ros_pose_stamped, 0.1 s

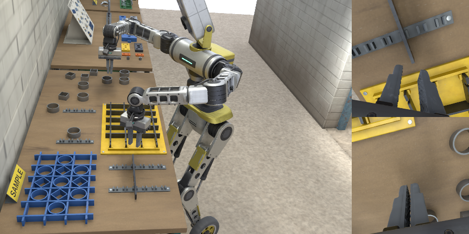R 325 -344 152, 0 0 -100, 87 -49 0, 4. L 513 194 95, 0 0 -100, 47 -88 0, 24. Base. Camera 1223 1248 975, -56 -65 -51, -79 61 10
right_pose: {position: {x: 0.3251, y: -0.3445, z: 0.1520}, orientation: {x: 0.864, y: 0.504, z: 0.001, w: 0.000}}
right_gripper: {position: 0.0037}
left_pose: {position: {x: 0.5131, y: 0.1940, z: 0.0948}, orientation: {x: 0.971, y: 0.241, z: -0.002, w: 0.001}}
left_gripper: {position: 0.0238}
base: {forward: 0.0000, left: 0.0000, turn_left: 0.000}

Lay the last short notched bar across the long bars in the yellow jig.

right_pose: {position: {x: 0.3252, y: -0.3445, z: 0.1516}, orientation: {x: 0.864, y: 0.504, z: 0.001, w: 0.000}}
right_gripper: {position: 0.0068}
left_pose: {position: {x: 0.5281, y: 0.2200, z: 0.0938}, orientation: {x: 0.946, y: 0.325, z: -0.002, w: 0.001}}
